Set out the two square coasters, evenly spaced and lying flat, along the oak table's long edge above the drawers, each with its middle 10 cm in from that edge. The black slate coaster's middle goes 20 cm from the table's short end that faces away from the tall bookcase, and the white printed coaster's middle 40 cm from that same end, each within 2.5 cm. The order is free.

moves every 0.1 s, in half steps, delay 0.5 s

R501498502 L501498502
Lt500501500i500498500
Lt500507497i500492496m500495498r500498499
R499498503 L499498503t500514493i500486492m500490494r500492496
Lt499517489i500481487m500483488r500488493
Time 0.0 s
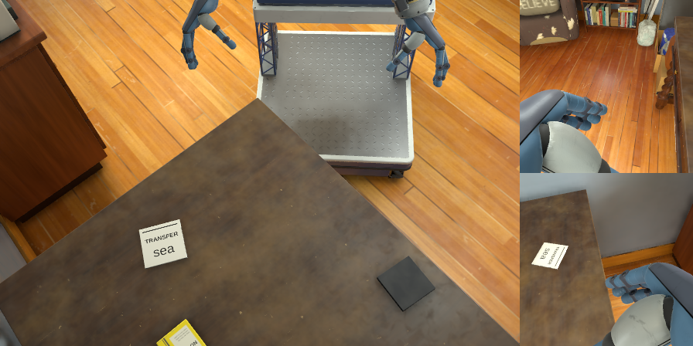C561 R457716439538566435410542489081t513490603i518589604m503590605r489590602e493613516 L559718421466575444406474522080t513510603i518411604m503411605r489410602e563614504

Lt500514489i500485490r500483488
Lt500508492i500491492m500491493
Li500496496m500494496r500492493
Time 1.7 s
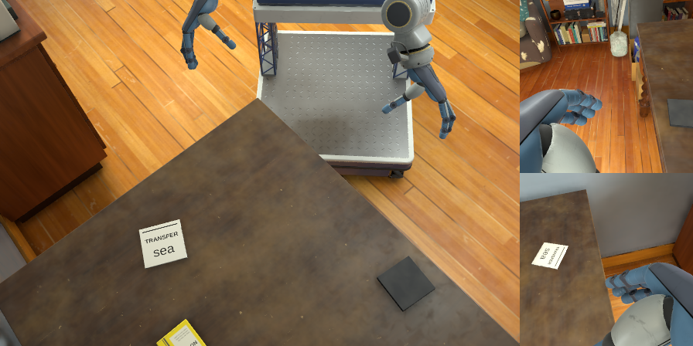C561 R457716439538566435410542489081t513490603i518589604m503590605r489590602e493613516 L557727395463579451411484542080t513522596i518404599m503402600r489402598e560621481

L495546409496522490500i500499500m500499500
L494550412498522489500t500504499
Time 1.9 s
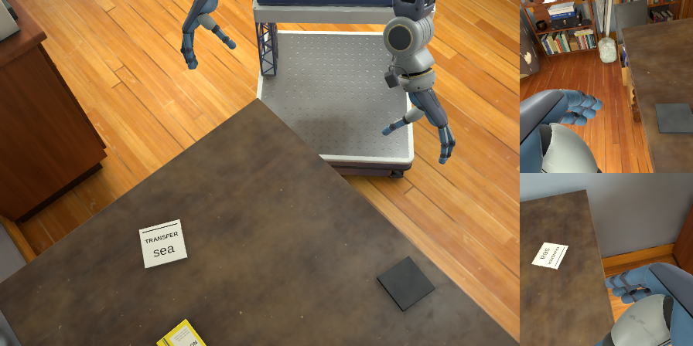C561 R457716439538566435410542489081t513490603i518589604m503590605r489590602e493613516 L556731384462580454414488550080t513520598i518403600m503403601r489402598e559626472

L493554414497524488500
L493558417497524488500
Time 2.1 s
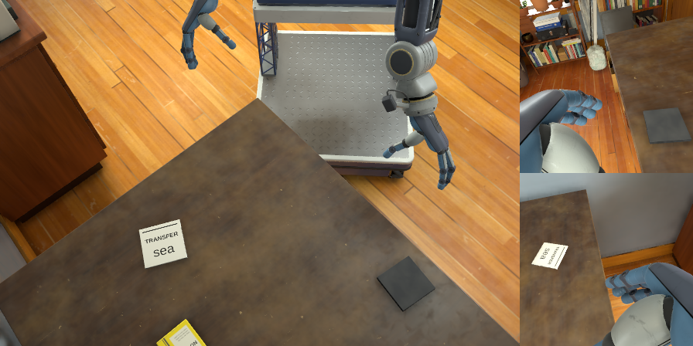C561 R457716439538566435410542489081t513490603i518589604m503590605r489590602e493613516 L555736374462582457419492558080t513518599i518403600m503403601r489402598e559632463

L493564422498522489500
L493570429498522489500
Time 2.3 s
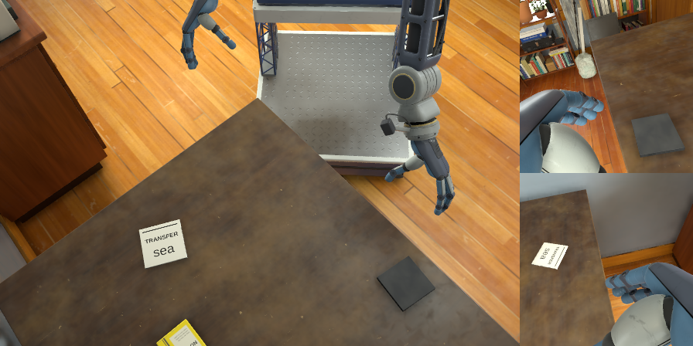C561 R457716439538566435410542489081t513490603i518589604m503590605r489590602e493613516 L555741363461583460424496565080t513515600i518405601m503405601r489402598e560639456

L496570446496520490500
L497566464497512495500
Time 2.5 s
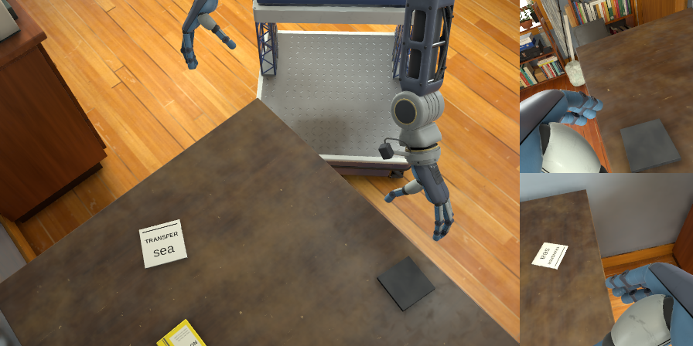C561 R457716439538566435410542489081t513490603i518589604m503590605r489590602e493613516 L554747354462585463429499571080t513518599i518404600m503403601r489402598e560648448

L499552479499506498500
L499538491
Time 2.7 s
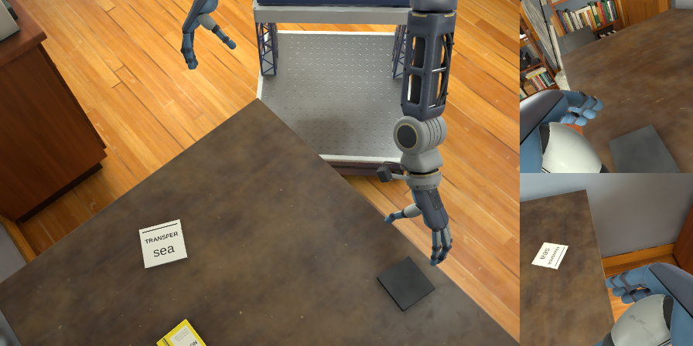C561 R457716439538566435410542489081t513490603i518589604m503590605r489590602e493613516 L553754345462586466436503577080t513518599i518404600m503403601r489402598e560657442

L499522498
hold
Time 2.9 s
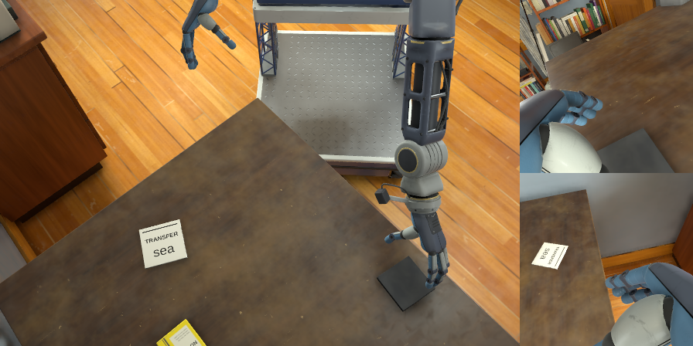C561 R457716439538566435410542489081t513490603i518589604m503590605r489590602e493613516 L552763337463588469443505582080t513518599i518404600m503403601r489402598e560668437

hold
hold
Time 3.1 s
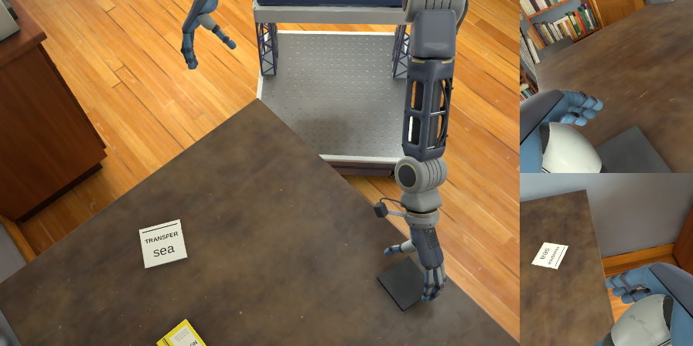C561 R457716439538566435410542489081t513490603i518589604m503590605r489590602e493613516 L552770334463588470446506584080t513518599i518404600m503403601r489402598e561677433

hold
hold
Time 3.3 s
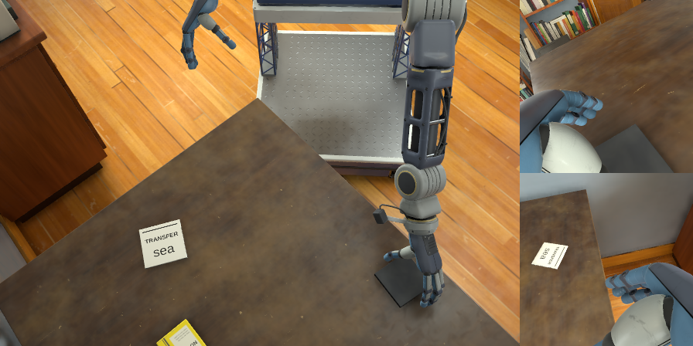C561 R457716439538566435410542489081t513490603i518589604m503590605r489590602e493613516 L552774333463588470447506584080t513518599i518404600m503403601r489402598e562681432

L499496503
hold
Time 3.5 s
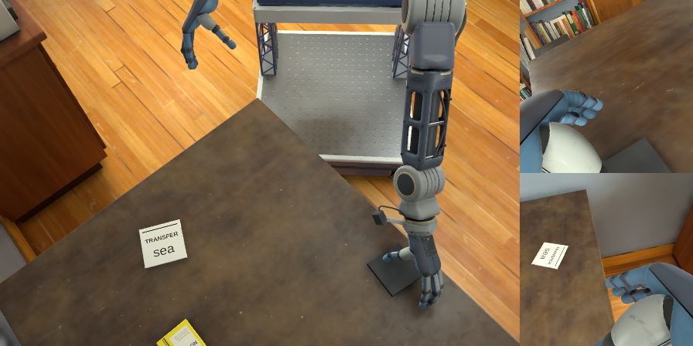C561 R457716439538566435410542489081t513490603i518589604m503590605r489590602e493613516 L552774333463588470447507584080t513518599i518404600m503403601r489402598e562682432

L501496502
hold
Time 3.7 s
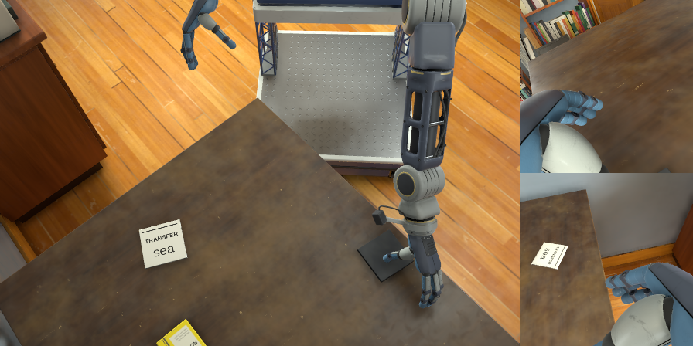C561 R457716439538566435410542489081t513490603i518589604m503590605r489590602e493613516 L552774333463588470447507584080t513518599i518404600m503403601r489402598e562682432

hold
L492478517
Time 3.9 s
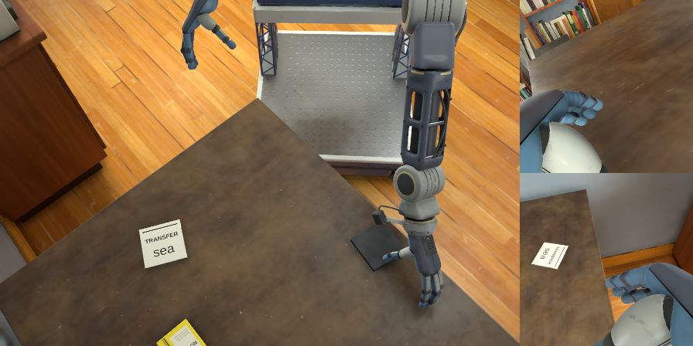C561 R457716439538566435410542489081t513490603i518589604m503590605r489590602e493613516 L552774333463588470447507584080t513518599i518404600m503403601r489402598e562682432

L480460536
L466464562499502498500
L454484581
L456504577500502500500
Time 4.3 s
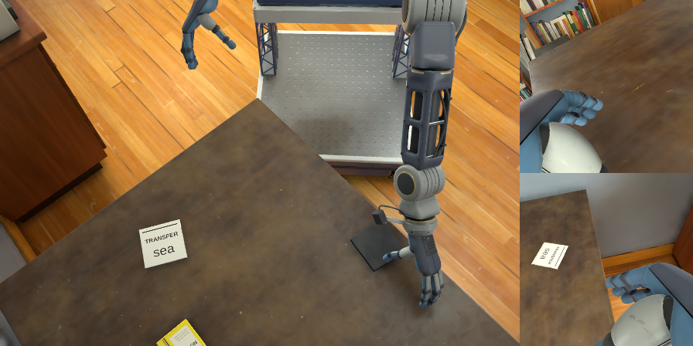C561 R457716439538566435410542489081t513490603i518589604m503590605r489590602e493613516 L552774333463588470447507584080t513518599i518404600m503403601r489402598e562682432

L466518562500502500500
L480526539
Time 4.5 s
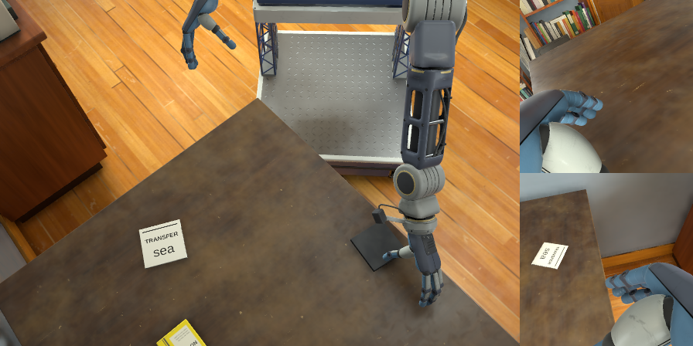C561 R457716439538566435410542489081t513490603i518589604m503590605r489590602e493613516 L551772335463588470447507584080t513518599i518404600m503403601r489402598e562680432

L488524519
L495516508
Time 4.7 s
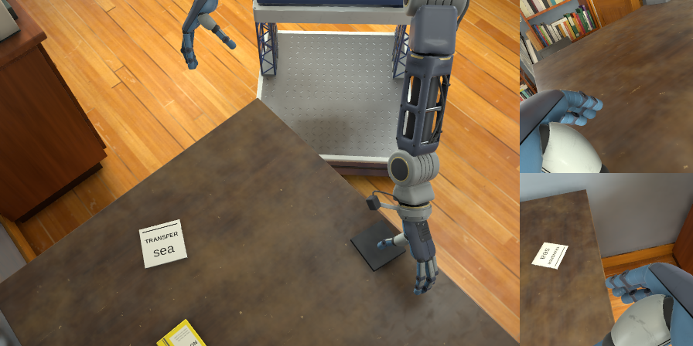C561 R457716439538566435410542489081t513490603i518589604m503590605r489590602e493613516 L548768341463588470447507585080t513518599i518404600m503403601r489402598e562672435

hold
L501498502
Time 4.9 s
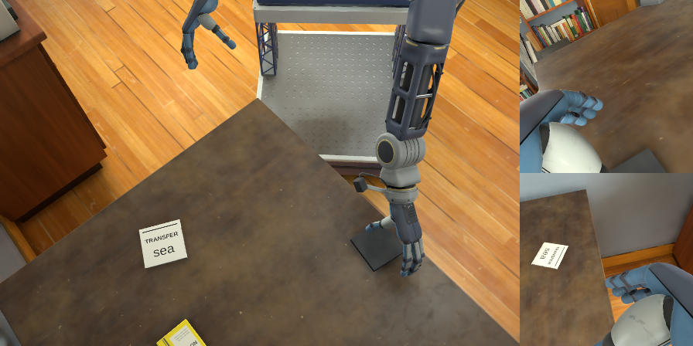C561 R457716439538566435410542489081t513490603i518589604m503590605r489590602e493613516 L543768349463588470448508585080t513518599i518404600m503403601r489402598e562668436

hold
L501498502
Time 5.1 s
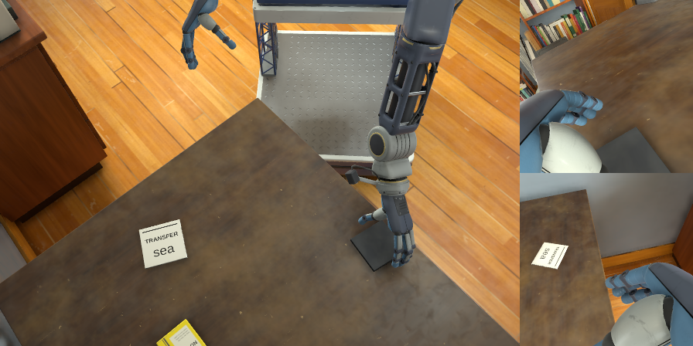C561 R457716439538566435410542489081t513490603i518589604m503590605r489590602e493613516 L540771354464588470448508585080t513518599i518404600m503403601r489402598e562668436

L501500502
L501504502
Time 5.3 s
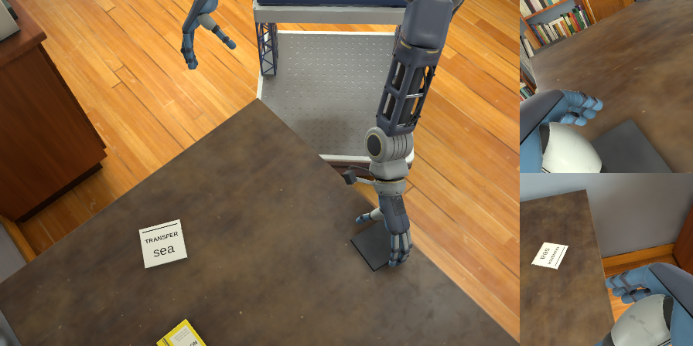C561 R457716439538566435410542489081t513490603i518589604m503590605r489590602e493613516 L540774355463588470448508585080t513518599i518404600m503403601r489402598e562669436

L500504500
L502504499
L500506500
L501508502
